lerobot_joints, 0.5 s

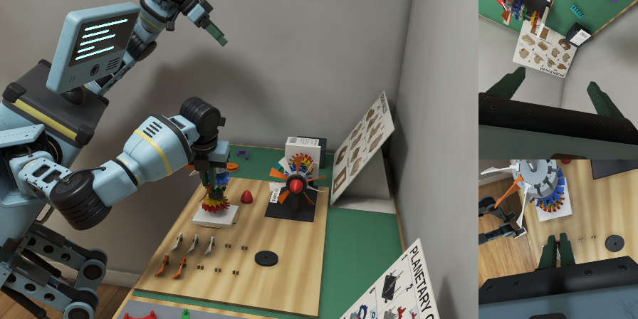R joints 136 60 -73 91 -71 99 -36, 544 -334 973, 10 33 -94, 95 -30 0, 8. L joints 167 5 -72 56 -104 102 -132, 603 47 1267, 71 0 -71, 0 100 0, 110. Torso joints 258. Base. Camera 493 -1432 1503, 11 91 -39, 99 -11 2
{"right_j1.pos": 135.6, "right_j2.pos": 60.4, "right_j3.pos": -72.7, "right_j4.pos": 91.2, "right_j5.pos": -71.3, "right_j6.pos": 99.3, "right_j7.pos": -35.7, "right_grip.pos": 7, "left_j1.pos": 166.6, "left_j2.pos": 5.2, "left_j3.pos": -72.2, "left_j4.pos": 55.5, "left_j5.pos": -103.8, "left_j6.pos": 101.7, "left_j7.pos": -131.7, "left_grip.pos": 100, "t1.pos": 257.7, "forward.pos": 0.0, "left.pos": 0.0, "turn_left.pos": 0.0}

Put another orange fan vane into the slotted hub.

{"right_j1.pos": 140.5, "right_j2.pos": 47.8, "right_j3.pos": -71.0, "right_j4.pos": 86.1, "right_j5.pos": -70.9, "right_j6.pos": 102.1, "right_j7.pos": -26.3, "right_grip.pos": 0, "left_j1.pos": 166.6, "left_j2.pos": 5.1, "left_j3.pos": -72.2, "left_j4.pos": 55.5, "left_j5.pos": -103.8, "left_j6.pos": 101.7, "left_j7.pos": -131.7, "left_grip.pos": 100, "t1.pos": 257.8, "forward.pos": 0.2, "left.pos": 0.1, "turn_left.pos": 0.0}
